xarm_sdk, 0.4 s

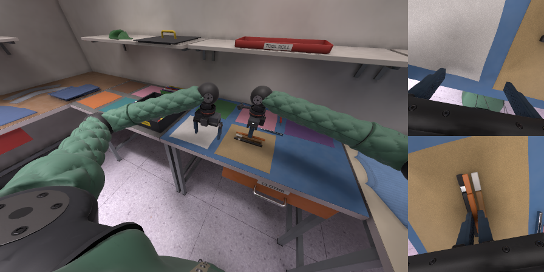R 732 37 808, 0 0 -100, 100 -5 0, 9. L 620 235 831, 0 0 -100, 0 -100 0, 110. Base. Camera 139 38 1268, 69 31 -66, 41 -91 0
right.set_servo_cartesian([731.7, 37.5, 808.5, -179.9, 0.2, 87.3])
right.set_gripper_position(68)
left.set_servo_cartesian([620.2, 234.6, 831.2, 179.9, 0.1, 0.0])
left.set_gripper_position(850)
base.move(0.0, 0.0, 0.0)

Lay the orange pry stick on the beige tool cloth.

right.set_servo_cartesian([730.8, 39.9, 786.2, -179.9, 0.1, 87.3])
right.set_gripper_position(0)
left.set_servo_cartesian([620.4, 234.0, 830.9, 180.0, 0.1, 0.0])
base.move(0.1, 0.1, 0.0)
